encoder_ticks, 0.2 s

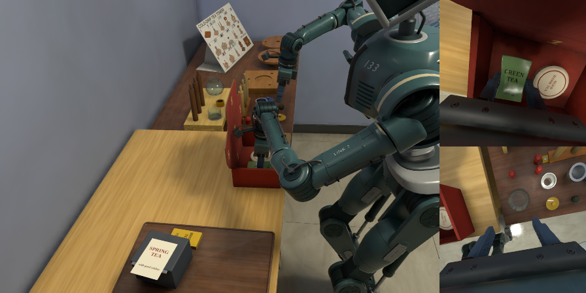R joints 97 94 -106 135 73 -75 49, 331 -365 135, 22 -2 -97, -12 -99 0, 75. L joints 58 8 -77 93 52 -96 72, 415 -39 47, 12 -2 -99, -11 -99 0, 48. Torso joints 404. Base. Camera 404 1023 878, 11 -81 -57, -99 -6 -10
3148,3122,842,3580,2882,1196,2608,75,2712,2142,1171,3107,2643,956,2867,48,404,0,0,2048

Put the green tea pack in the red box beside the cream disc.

3147,3122,841,3580,2881,1197,2609,75,2699,2144,1145,3087,2629,994,2864,48,405,0,0,2048
